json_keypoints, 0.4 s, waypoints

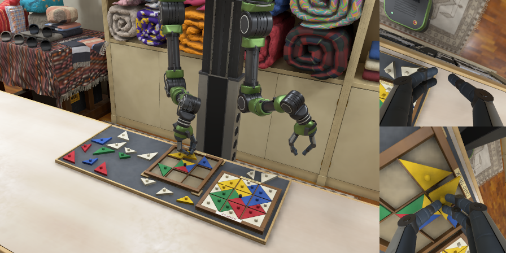R 446 88 968, -21 16 -96, -87 42 26, 2, tips 0 -10 145, 12 13 147, -12 5 145. L 299 552 1038, 0 0 -100, -28 96 0, 20, tips 0 19 146, 12 -18 146, -12 -18 146. Base. Camera 1616 678 1809, -79 -40 -48, -46 89 3
{"right": {"points": [471.3, 68.4, 1083.1, 455.3, 83.6, 964.6, 436.3, 92.7, 970.4], "thumb": [0.0, -10.2, 145.1], "index": [11.5, 12.6, 147.1], "middle": [-11.5, 4.8, 144.9]}, "left": {"points": [299.0, 551.3, 1157.6, 293.6, 570.7, 1037.7, 304.9, 532.7, 1037.6], "thumb": [0.0, 18.9, 145.7], "index": [11.5, -17.9, 146.3], "middle": [-11.5, -17.9, 146.3]}, "base": [0.0, 0.0, 0.000]}

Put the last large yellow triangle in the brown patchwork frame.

{"right": {"points": [471.6, 66.6, 1076.0, 455.4, 82.8, 957.8, 437.8, 90.9, 963.0], "thumb": [0.0, -6.0, 143.5], "index": [11.5, 6.0, 144.5], "middle": [-11.5, 5.3, 145.3]}, "left": {"points": [299.0, 551.1, 1157.7, 293.6, 570.8, 1037.8, 304.9, 532.3, 1037.7], "thumb": [0.0, 18.5, 145.3], "index": [11.5, -18.6, 146.0], "middle": [-11.5, -18.6, 146.0]}, "base": [0.2, 0.0, 0.000]}
